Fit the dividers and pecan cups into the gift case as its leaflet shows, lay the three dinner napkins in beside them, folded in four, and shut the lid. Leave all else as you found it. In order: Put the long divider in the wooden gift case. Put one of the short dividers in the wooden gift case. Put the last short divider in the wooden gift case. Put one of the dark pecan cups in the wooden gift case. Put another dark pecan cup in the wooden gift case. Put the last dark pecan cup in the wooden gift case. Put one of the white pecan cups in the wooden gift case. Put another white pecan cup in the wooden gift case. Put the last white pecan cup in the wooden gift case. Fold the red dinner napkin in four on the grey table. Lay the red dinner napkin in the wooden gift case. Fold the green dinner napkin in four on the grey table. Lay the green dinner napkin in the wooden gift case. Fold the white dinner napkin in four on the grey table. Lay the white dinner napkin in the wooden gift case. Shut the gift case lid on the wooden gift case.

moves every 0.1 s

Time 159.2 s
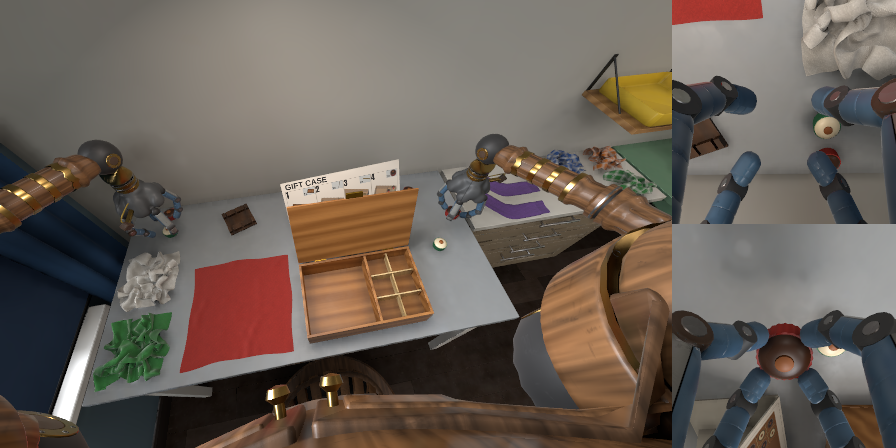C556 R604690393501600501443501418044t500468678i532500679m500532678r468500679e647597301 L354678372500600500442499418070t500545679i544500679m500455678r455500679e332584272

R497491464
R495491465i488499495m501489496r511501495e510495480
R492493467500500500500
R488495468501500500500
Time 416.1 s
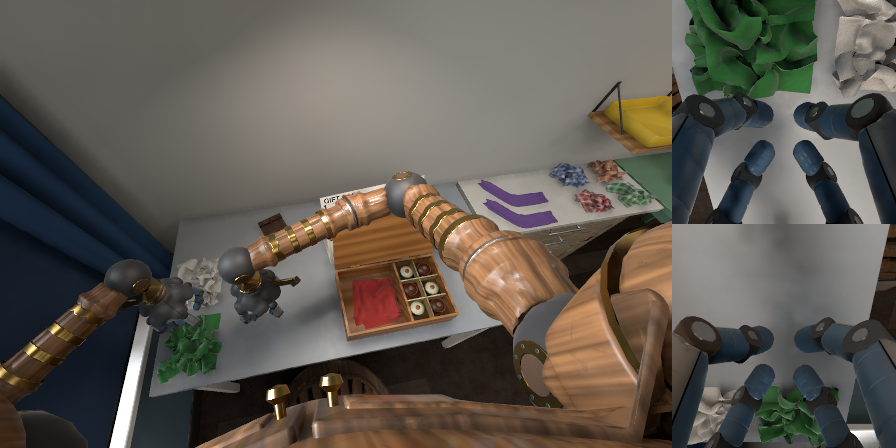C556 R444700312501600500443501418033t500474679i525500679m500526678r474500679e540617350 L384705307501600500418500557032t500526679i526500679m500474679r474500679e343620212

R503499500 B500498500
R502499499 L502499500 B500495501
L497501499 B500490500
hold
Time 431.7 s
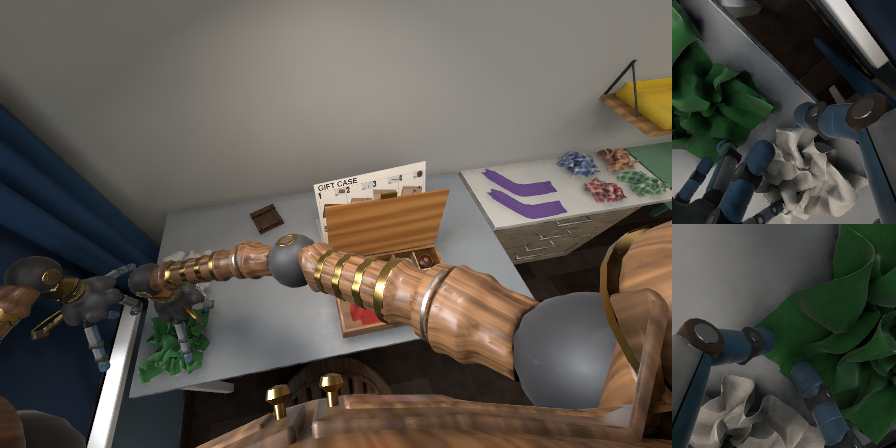C556 R377726314499600500402499482026t500476679i646500657m501522677r354500658e476621309 L337699305500600500402500482031t500526679i646500658m500475679r355500658e338610202

hold
Rt500505500m499498501
Rt500505500m499498501
Rt500505500m500498502
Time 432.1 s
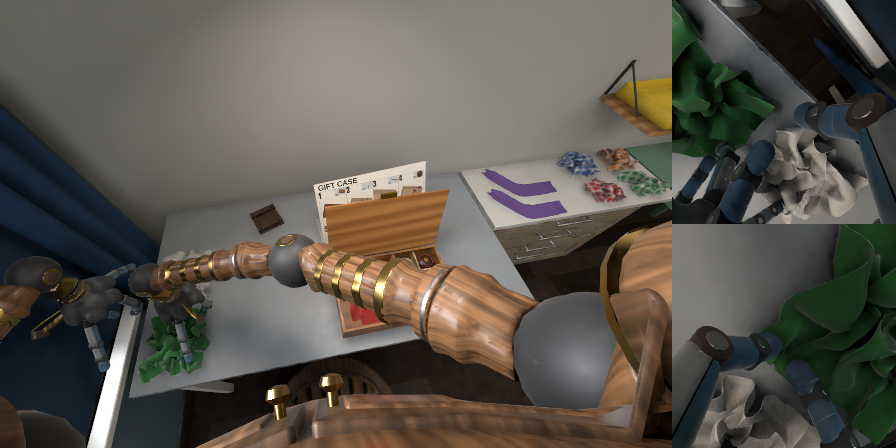C556 R377726314499600500402499482012t500484679i646500657m500516677r354500658e476621309 L337699305500600500402500482031t500526679i646500658m500475679r355500658e338610202

Rt500504500
Rt500504500m500504502
Rt500504500
Rt500504500
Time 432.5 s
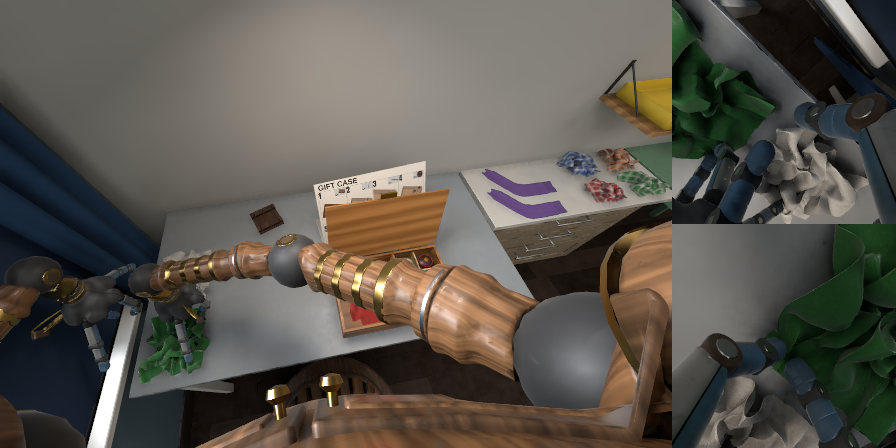C556 R377727314499600500402499482006t500489678i646500657m500514677r354500658e476621309 L337699305500600500402500482031t500526679i646500658m500475679r355500658e338610202

Rt500504500
Rt500504500
Rt500504500
Rt500505501
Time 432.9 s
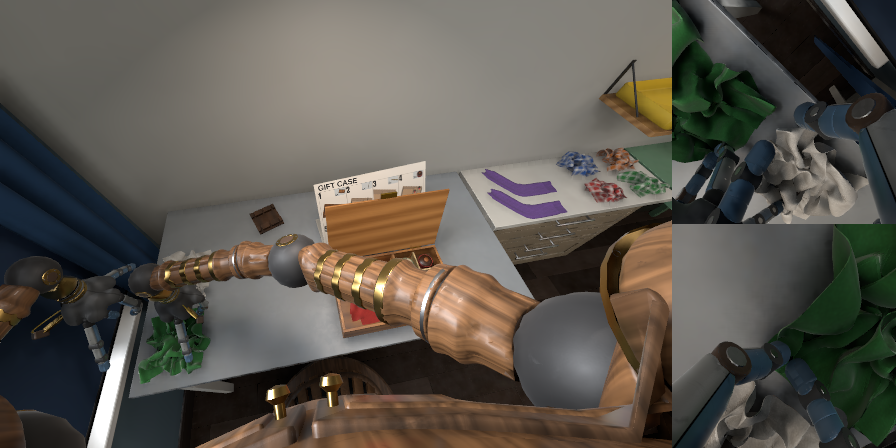C556 R377726314500600500402500482001t500494679i646500657m500515677r354500658e476621309 L337699305500600500402500482031t500526679i646500658m500475679r355500658e338610202

Rt500505501
Rt500504497i498500502m500495498r502500501
Rt500508493i493500506m500488494r506500505
Rt500510491m500483491r508500506
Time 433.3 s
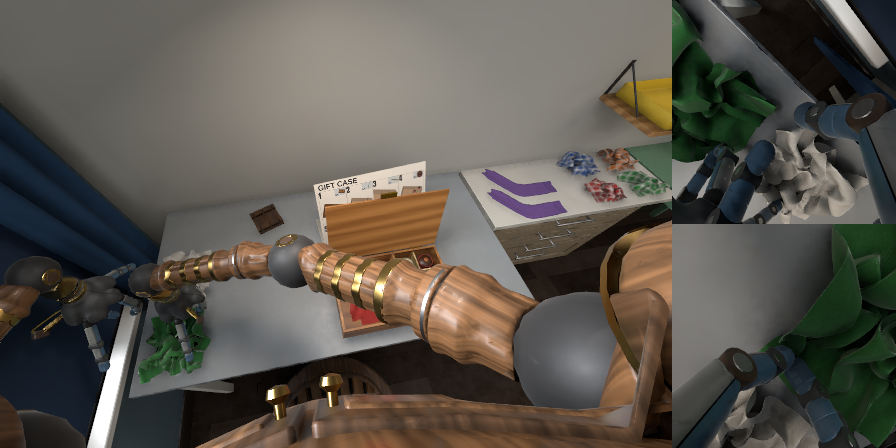C556 R377727314500600500402500482000t500499677i642500661m500513676r358500661e476621309 L337699305500600500402500482031t500526679i646500658m500475679r355500658e338610202

Rt500509494i492500506m500487493r508500506
Ri492500506r508500506
Ri492500506r508500505
Ri492500505r508500505
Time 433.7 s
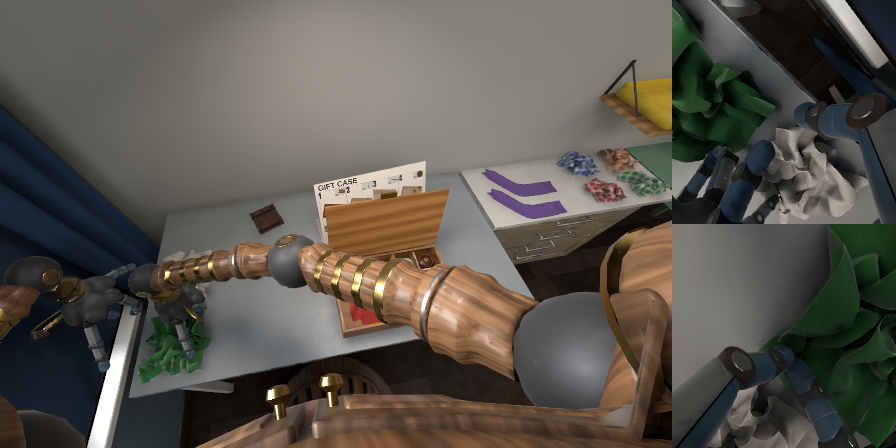C556 R377727314500600500402500482000t500499677i633500668m500512676r368500668e476621309 L337699305500600500402500482031t500526679i646500658m500475679r355500658e338610202

Ri492500505r508500505
Ri492500505r508500505
Ri492500505r508500505
Ri493500504r509500504
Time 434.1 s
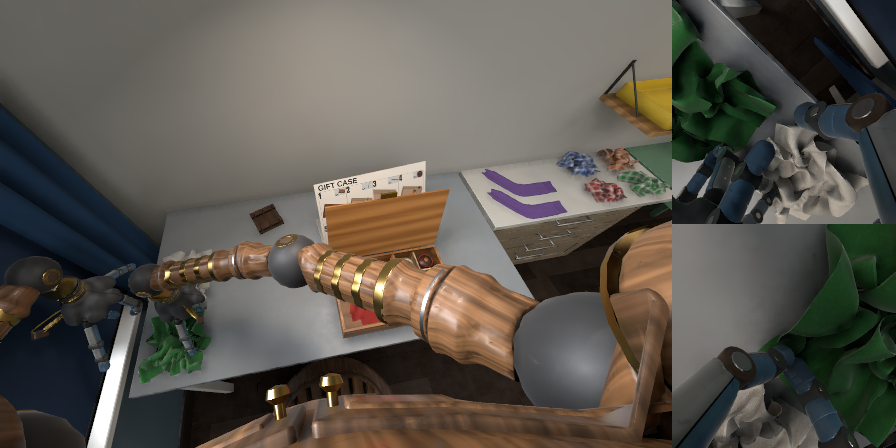C556 R377727314500600500402500482000t500499677i623500674m500512676r378500674e476621309 L337699305500600500402500482031t500526679i646500658m500475679r355500658e338610202

Rr508500504
hold
Ri498500501
hold
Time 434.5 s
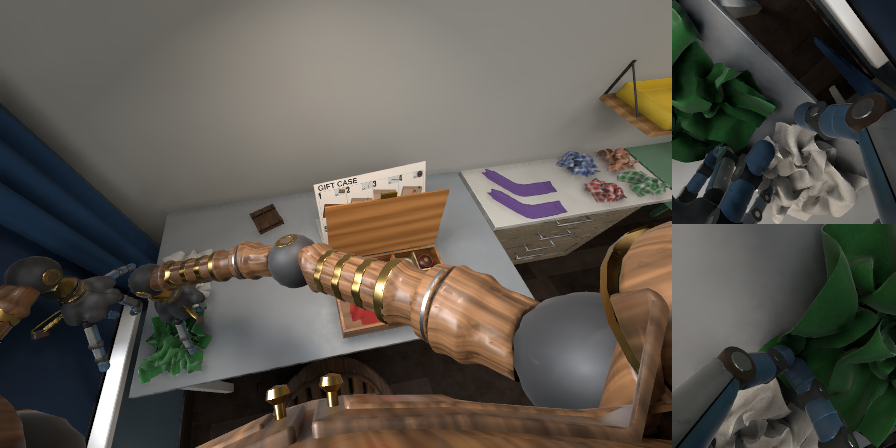C556 R377727314500600500402500482000t500499677i620500676m500512676r384500677e476621309 L337699305500600500402500482031t500526679i646500658m500475679r355500658e338610202

hold
R503500499
R503498499i499500500
R503495499e499496504
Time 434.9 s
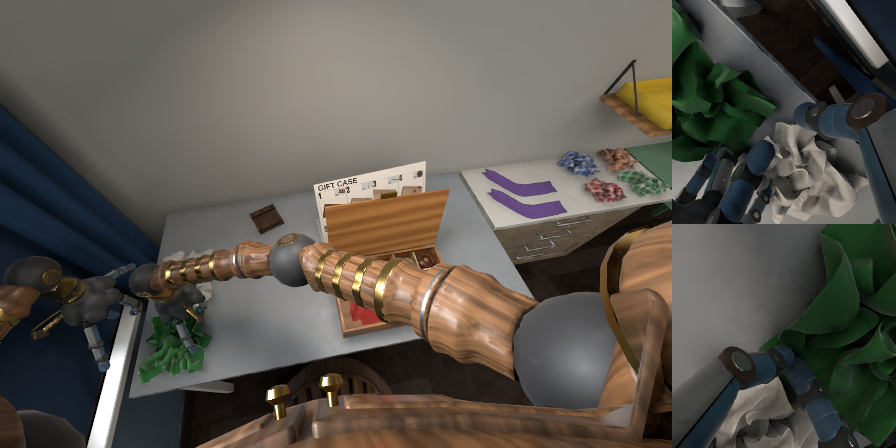C556 R378726314500600500402500482000t500498677i618500676m500513676r384500677e476621309 L337699305500600500402500482031t500526679i646500658m500475679r355500658e338610202

R504492499i499500500
R505489500i497500501
R508488499
R512489499
